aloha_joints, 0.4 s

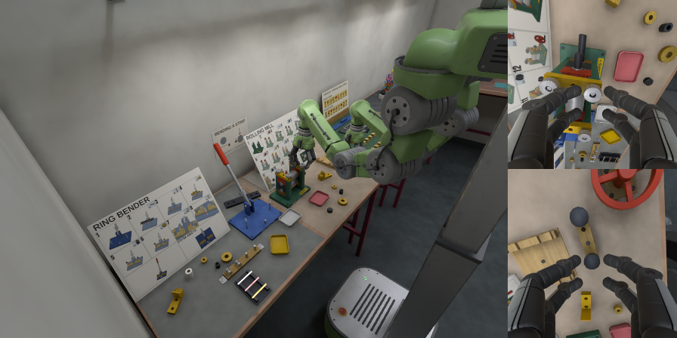R joints 13 -13 27 96 57 -143 -121, 411 -271 95, 0 1 -100, -96 27 0, 30, tips 18 -23 146, 18 23 146, -18 22 146, -18 -22 147. L joints -24 6 40 65 102 158 139, 499 50 165, -2 16 -99, -99 -13 0, 29, tips 18 23 146, 18 -23 146, -18 -23 147, -18 23 146. Torso joints 825. Base. Camera -63 849 841, 61 -55 -58, -71 -71 -7
[-0.418, 0.107, 0.703, 1.140, 1.789, 2.755, 2.426, 0.23, 0.018, 0.023, 0.146, 0.018, -0.023, 0.146, -0.018, -0.023, 0.147, -0.018, 0.023, 0.146, 0.222, -0.230, 0.477, 1.682, 0.988, -2.494, -2.111, 0.23, 0.018, -0.023, 0.146, 0.018, 0.023, 0.146, -0.018, 0.022, 0.146, -0.018, -0.022, 0.147, 0.825, 0.000, 0.000, 0.000]

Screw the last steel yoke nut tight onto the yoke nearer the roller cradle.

[-0.393, 0.117, 0.739, 1.067, 1.746, 2.867, 2.834, 0.23, 0.018, 0.023, 0.146, 0.018, -0.022, 0.146, -0.018, -0.023, 0.147, -0.018, 0.023, 0.147, 0.222, -0.213, 0.443, 1.700, 0.989, -2.496, -2.110, 0.23, 0.018, -0.022, 0.146, 0.018, 0.022, 0.146, -0.018, 0.022, 0.146, -0.018, -0.022, 0.146, 0.827, 0.000, 0.000, 0.000]
